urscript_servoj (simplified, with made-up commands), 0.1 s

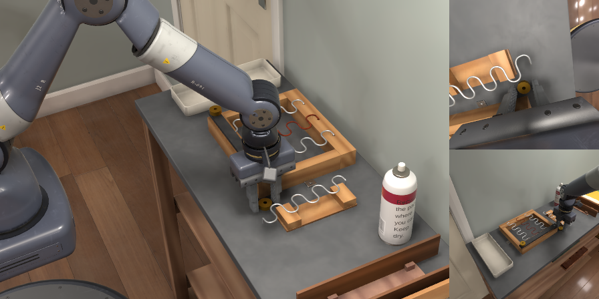R joints 24 48 83 0 49 -112, 504 -198 17, 1 0 -100, -100 3 -1, 34. Torso joints 358. Camera 44 -1121 985, 30 72 -63, 90 -44 -7
servoj([0.4210, 0.8395, 1.4481, 0.0052, 0.8492, -1.9634])
rq_move(176)
set_torso([0.358])

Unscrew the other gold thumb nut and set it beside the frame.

servoj([0.4217, 0.8017, 1.4405, 0.0048, 0.8949, -1.9551])
